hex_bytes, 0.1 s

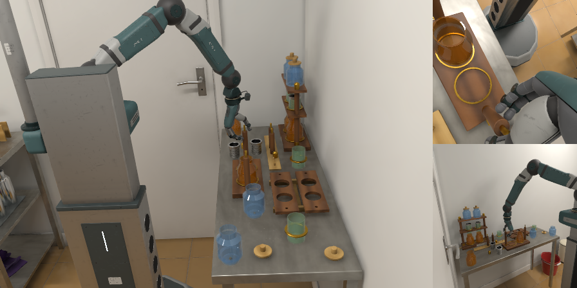R 57 690 1520, 58 79 19, -76 61 -25, 34, tips 15 22 125, 24 71 125, 6 72 125. Base. Camera 847, -4 43 90, 100 9 0

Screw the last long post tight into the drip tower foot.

8017F77F8800800800B8E7FE84B7FF8007C68008017C3800800800800
